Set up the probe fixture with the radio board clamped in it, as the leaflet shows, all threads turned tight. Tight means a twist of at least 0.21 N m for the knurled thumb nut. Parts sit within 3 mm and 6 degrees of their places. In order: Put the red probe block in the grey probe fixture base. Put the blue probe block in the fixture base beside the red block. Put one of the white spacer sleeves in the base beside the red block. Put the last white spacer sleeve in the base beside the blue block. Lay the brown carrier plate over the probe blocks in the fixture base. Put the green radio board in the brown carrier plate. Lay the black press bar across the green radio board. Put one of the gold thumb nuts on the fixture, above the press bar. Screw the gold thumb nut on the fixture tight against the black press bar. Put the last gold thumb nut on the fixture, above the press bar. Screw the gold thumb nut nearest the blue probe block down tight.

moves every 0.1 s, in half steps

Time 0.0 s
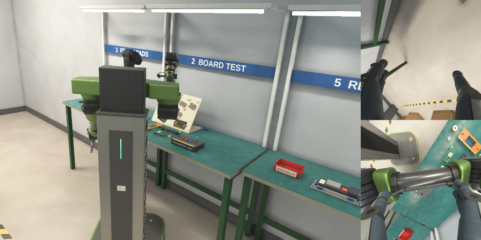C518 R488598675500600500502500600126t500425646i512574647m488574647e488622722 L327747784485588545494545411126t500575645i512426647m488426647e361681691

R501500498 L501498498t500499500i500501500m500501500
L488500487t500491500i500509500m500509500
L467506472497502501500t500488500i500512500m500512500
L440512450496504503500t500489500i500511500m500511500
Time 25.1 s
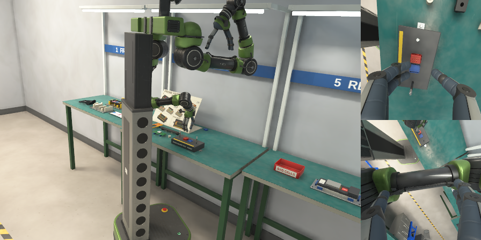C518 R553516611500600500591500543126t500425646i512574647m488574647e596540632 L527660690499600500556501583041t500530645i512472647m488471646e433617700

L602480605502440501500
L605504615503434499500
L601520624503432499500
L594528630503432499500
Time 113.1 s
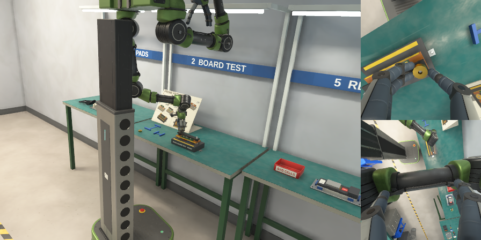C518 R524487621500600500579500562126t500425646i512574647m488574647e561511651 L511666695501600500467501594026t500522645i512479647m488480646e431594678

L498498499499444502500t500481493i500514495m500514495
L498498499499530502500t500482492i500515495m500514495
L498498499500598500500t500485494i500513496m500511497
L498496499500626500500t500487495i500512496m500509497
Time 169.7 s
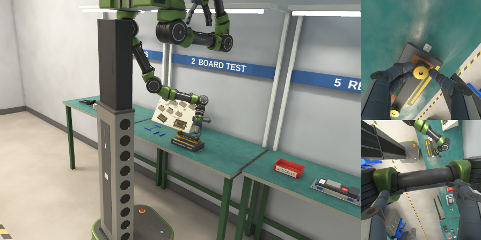C518 R524487621500600500579500562126t500425646i512574647m488574647e561511651 L540667671500600501473501404031t500525645i512477646m488476647e460586681

L496498498498400499500
L496498500498486499500t500496499m500502499
L496498500500570500500t500492497i500505499m500506498
L497498501500620500500m500505498
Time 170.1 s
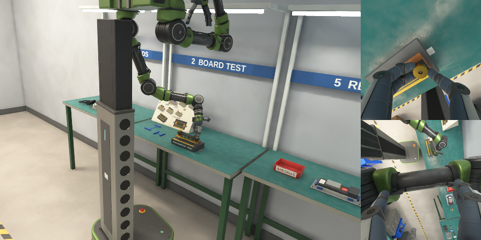C518 R524487621500600500579500562126t500425646i512574647m488574647e561511651 L540667671500600500508500400023t500521645i512481646m488481646e455588681

L497498501500638500500t500490497i500506498m500507498
L497498501500642500500t500490497m500507498
L497496501500644500500
L495496502499644502500
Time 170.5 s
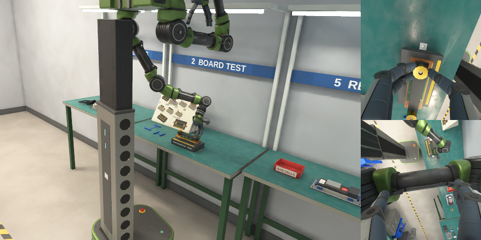C518 R525487621500600500579500562126t500425646i512574647m488574647e561511651 L540667671501600501443501418021t500520645i512483645m488482646e469581680

L496496503501644503500
L496496503501644503500
L496496503501644503500
L496496503502642501500
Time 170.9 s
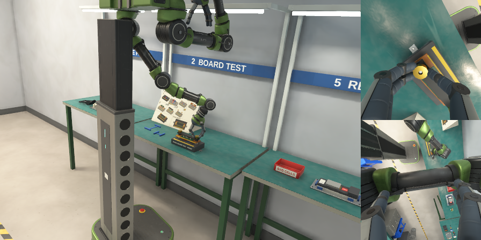C518 R525487621500600500579500562126t500425646i512574647m488574647e561511651 L540667671501600499400501497021t500520645i512483645m488482646e477576675

L496496503502642501500
L496496503503644499500
L499496502504644500500
L499498502504642500500
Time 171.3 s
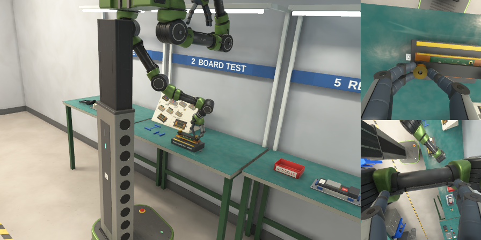C518 R525487621500600500579500562126t500425646i512574647m488574647e561511651 L540667671501600499424502565021t500520645i512482646m488482646e471580671

L499498502504642500500t500492497i500504499m500506498
L499496502502642501500
L499496502502642501500
L499498502501640498500
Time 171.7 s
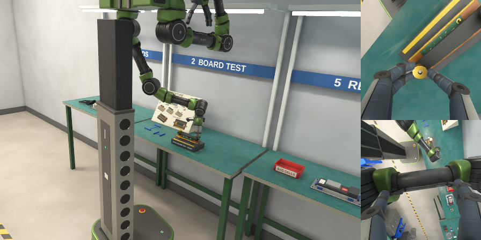C518 R524487621500600500579500562126t500425646i512574647m488574647e561511651 L540667672500600499496501600021t500520645i512482646m488481646e457587671

L498498499501640498500
L498498499501642498500m500507498
L498496499501638498500
L498498499501628498500i500505499m500508498
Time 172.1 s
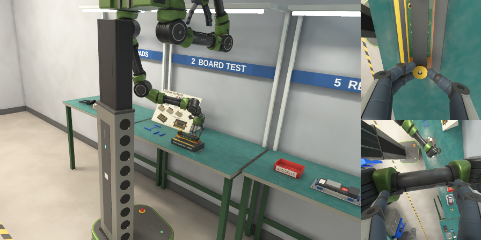C518 R525487621500600500579500562126t500425646i512574647m488574647e561511651 L540667671499600499578501563021t500520645i512482646m488481646e444592674

L497498501499616497500
L497498501500582496500
Li500505498m500507498
L497498501499516497500
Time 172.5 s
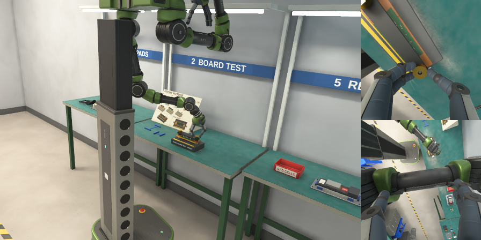C518 R525487621500600500579500562126t500425646i512574647m488574647e561511651 L540667671500600500599500515021t500520645i512482646m488481647e438593676

Lt500493498i500504498
Lm500507498
hold
L497498501499482502500t500496499i500502499m500504499
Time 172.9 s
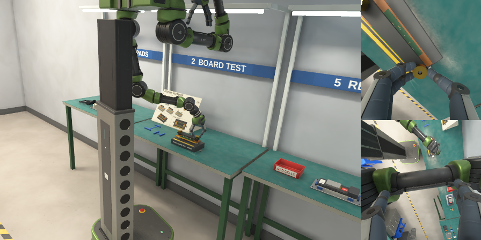C518 R525487621500600500579500562126t500425646i512574647m488574647e561511651 L540667671501600500599499513021t500520645i512482646m488481647e438593676

L497498501499448502500t500499500i500501500m500501500
L497498501499414502500t500501500i500499500m500499500
L497498501500386500500t500503500i500497500m500498500
L497500501500370500500t500503499i500496500m500498499
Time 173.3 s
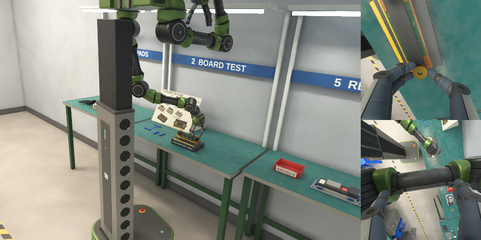C518 R524487621500600500579500562126t500425646i512574647m488574647e561511651 L540667672499600499586501550024t500522645i512481646m488479647e441592675

L498498499503362499500t500502500
L497498501503358499500t500501500m500498500
L498498499503358499500i500498500m500498500
L497498501500358500500t500501500
